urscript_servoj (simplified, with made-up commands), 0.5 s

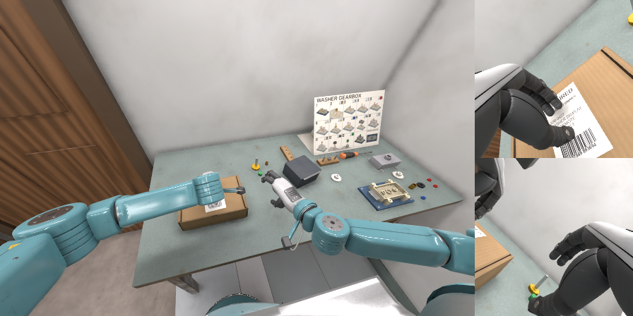R joints 15 61 -59 135 143 55 -94, 408 -191 155, 57 12 -81, 79 17 59, 62, tips 15 8 124, 21 85 125, 4 86 125. L joints 63 12 -87 96 20 -89 90, 475 -1 103, 3 0 -100, -99 -11 -3, 30, tips 17 -25 125, 21 -70 126, 4 -69 125. Torso joints 369. Base. Head -12 45. Camera 127 -17 628, 69 -15 -71, -22 -98 0
right: servoj([0.2638, 1.0658, -1.0329, 2.3602, 2.4965, 0.9539, -1.6365])
right: rq_move(90)
right: set_thumb([0.015, 0.008, 0.124])
right: set_index([0.021, 0.085, 0.125])
right: set_middle([0.004, 0.086, 0.125])
left: servoj([1.1022, 0.2082, -1.5188, 1.6719, 0.3552, -1.5571, 1.5755])
left: rq_move(176)
left: set_thumb([0.017, -0.025, 0.125])
left: set_index([0.021, -0.070, 0.126])
left: set_middle([0.004, -0.069, 0.125])
set_torso([0.369])
set_base([0.000, 0.000, 0.0000])
set_head([-0.2177, 0.7886])

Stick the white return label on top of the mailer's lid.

right: servoj([0.2657, 1.0640, -1.0329, 2.3562, 2.4988, 0.9517, -1.6369])
right: rq_move(89)
right: set_index([0.021, 0.085, 0.126])
right: set_middle([0.004, 0.085, 0.125])
left: servoj([1.0590, 0.2100, -1.5620, 1.6803, 0.2892, -1.5514, 1.6196])
left: rq_move(177)
left: set_thumb([0.015, -0.025, 0.125])
left: set_index([0.021, -0.069, 0.125])
set_base([0.000, 0.000, 0.0001])
set_head([-0.2197, 0.7889])
